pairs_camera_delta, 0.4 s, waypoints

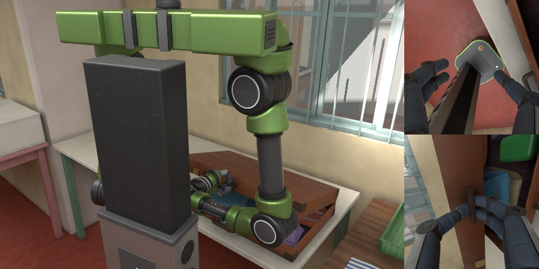R 103 196 1340, 58 20 79, -32 95 -1, 2, tips 0 -9 142, 12 11 145, -12 11 145. L -123 216 1406, -14 95 29, 97 8 22, 69, tips 0 44 145, 12 -43 147, -12 -42 146. Base. Camera 1699, -2 -92 -39

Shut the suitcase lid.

R: position x=-9 y=+34 z=+9 rotation rx=+2.3 ry=+1.1 rz=-1.9 grip=-2 thumb thumb_x=+0 thumb_y=+11 thumb_z=-4 index index_x=+0 index_y=-16 index_z=-8 middle middle_x=+0 middle_y=-14 middle_z=-6 | L: position x=-1 y=+1 z=+0 rotation rx=-0.4 ry=+0.3 rz=-0.3 grip=+1 thumb thumb_x=+0 thumb_y=+0 thumb_z=+0 index index_x=+0 index_y=+0 index_z=+0 middle middle_x=+0 middle_y=-1 middle_z=+0 | base forward=+0 left=+0 turn_left=+0.0
